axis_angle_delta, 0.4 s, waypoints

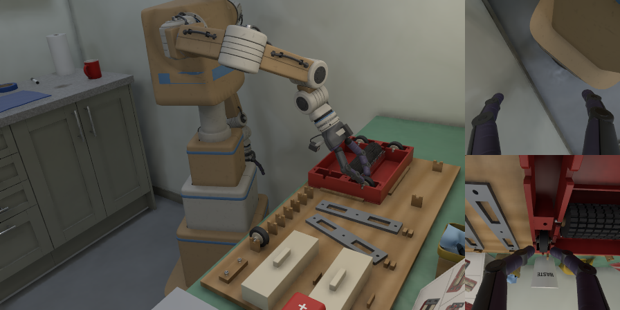R 513 -399 901, 56 -25 -79, 41 91 0, 24, tips 0 -21 146, 0 20 146. L 47 333 463, 9 0 -100, -76 -65 -6, 126, tips 0 75 146, 0 -74 147. Base. Camera 438 -1322 1409, -25 87 -43, 97 23 -9

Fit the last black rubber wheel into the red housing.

right position: -3.3 -3.3 3.7; rotation: 0.59 0.79 0.16 0.7; gripper: 3.0; thumb: 0.0 -0.3 0.0; index: 0.0 0.3 0.1
left position: 0.0 0.0 0.0; thumb: 0.0 0.0 0.0; index: 0.0 0.0 0.0
base: 0.0 0.0 0.0
